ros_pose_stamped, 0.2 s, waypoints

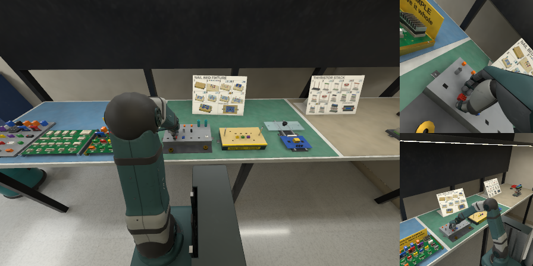R 77 -519 56, 0 0 -100, 1 -100 0, 25, tips 15 27 125, 21 66 125, 4 67 126. Base. Head -92 43. Camera -62 90 648, -2 -73 -68, -100 3 0
pose: {position: {x: 0.0772, y: -0.5186, z: 0.0560}, orientation: {x: 1.000, y: 0.003, z: -0.001, w: 0.001}}
gripper: {position: 0.0247}
thumb: {thumb_x: 0.0147, thumb_y: 0.0269, thumb_z: 0.1246}
index: {index_x: 0.0208, index_y: 0.0664, index_z: 0.1251}
middle: {middle_x: 0.0038, middle_y: 0.0667, middle_z: 0.1256}
base: {forward: 0.0000, left: 0.0000, turn_left: 0.000}
head: {pan: -1.600, tilt: 0.752}

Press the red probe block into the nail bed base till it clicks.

pose: {position: {x: 0.0771, y: -0.5185, z: 0.0559}, orientation: {x: 1.000, y: 0.004, z: 0.000, w: 0.001}}
gripper: {position: 0.0171}
thumb: {thumb_x: 0.0147, thumb_y: 0.0329, thumb_z: 0.1247}
index: {index_x: 0.0209, index_y: 0.0624, index_z: 0.1251}
middle: {middle_x: 0.0038, middle_y: 0.0607, middle_z: 0.1256}
